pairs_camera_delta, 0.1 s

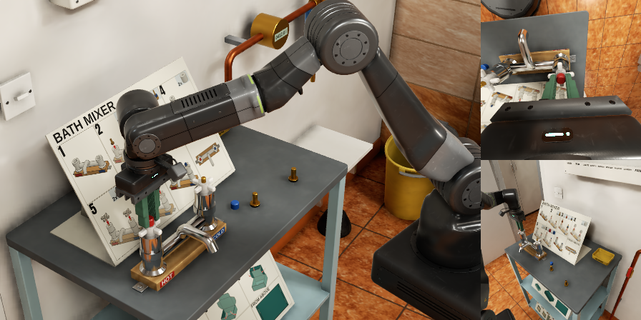R -174 109 1438, 0 83 56, -58 46 -67, 18. Base. Camera 1046, 0 -83 -56

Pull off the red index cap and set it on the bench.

position x=+1 y=-2 z=-2 grip=-18 | base forward=+0 left=+0 turn_left=+0.0
